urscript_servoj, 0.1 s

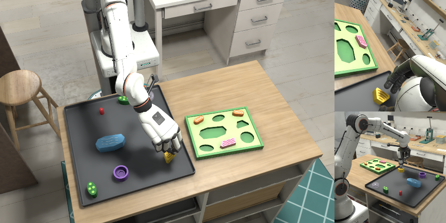R joints 7 27 92 26 45 -75, 707 23 951, -1 0 -100, 85 53 -1, 42, tips 21 35 177, 34 98 178, 9 97 178, -14 57 94, -30 56 84. Torso joints 475. Base. Camera 1370 -208 2040, -58 21 -79, 33 94 0
servoj([0.1161, 0.4653, 1.6106, 0.4480, 0.7776, -1.3093])
rq_move(177)
set_thumb([0.021, 0.035, 0.177])
set_index([0.034, 0.098, 0.178])
set_middle([0.009, 0.097, 0.178])
set_ring([-0.014, 0.057, 0.094])
set_little([-0.030, 0.056, 0.084])
set_torso([0.475])
set_base([0.000, 0.000, 0.0000])

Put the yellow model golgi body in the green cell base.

servoj([0.1059, 0.4983, 1.5992, 0.4776, 0.7469, -1.3288])
set_middle([0.009, 0.098, 0.178])
set_base([0.000, 0.000, 0.0002])
